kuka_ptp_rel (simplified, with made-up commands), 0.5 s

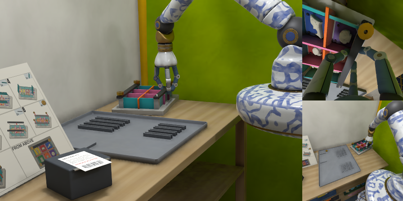R joints 5 48 -16 85 15 50 154, 572 -146 864, -1 0 -100, -100 -2 1, 32, tips 0 -17 151, 23 11 148, -25 18 149. Torso joints 537. Base. Camera -256 1605 1286, 44 -86 -24, -89 -45 -4

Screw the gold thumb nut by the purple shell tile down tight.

PTP_REL {A1 -1.33, A2 -0.28, A3 -0.05, A4 0.63, A5 0.14, A6 -0.31, A7 1.08}
GRIP(17.0)
SET_index({index_x -2.6, index_y 1.8, index_z -1.4})
SET_base({forward 0.0, left 0.1, turn_left 0.09})
